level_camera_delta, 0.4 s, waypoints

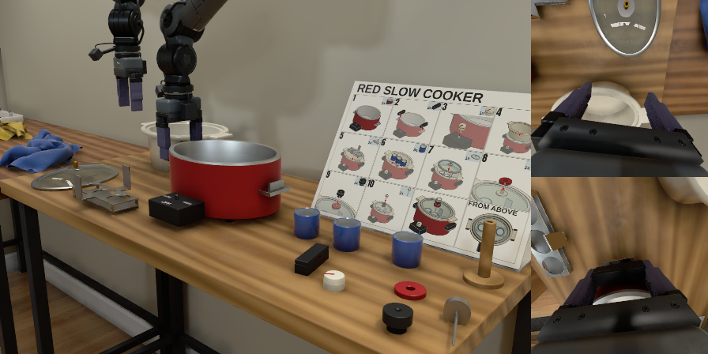R -196 268 1205, 0 100 0, 68 0 73, 79. L -361 188 1421, 0 100 0, -53 0 85, 94. Base. Camera 369, 0 26 96, 100 0 0

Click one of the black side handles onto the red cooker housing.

R500504499500500500487 L500500500 B500500500
